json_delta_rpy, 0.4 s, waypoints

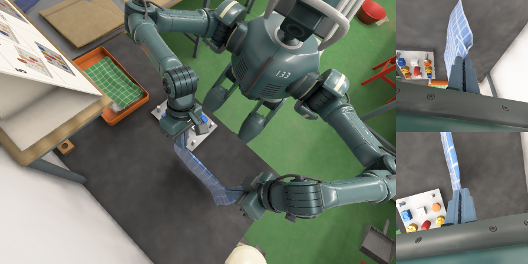R 495 -49 229, 22 32 -92, 97 -13 19, 2. L 518 147 231, 15 -37 -92, 97 -12 20, 2. Base. Camera 668 26 800, -37 -10 -92, -60 78 16

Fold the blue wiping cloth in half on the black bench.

{"right": {"position": {"x": -9.3, "y": 68.2, "z": 4.0}, "rotation": {"roll": 0.6, "pitch": 4.1, "yaw": 0.5}, "grip": 0.03}, "left": {"position": {"x": -12.1, "y": 68.0, "z": 4.0}, "rotation": {"roll": 0.6, "pitch": 4.1, "yaw": 0.5}, "grip": 0.03}, "base": {"forward": -0.2, "left": 0.2, "turn_left": 0.0}}
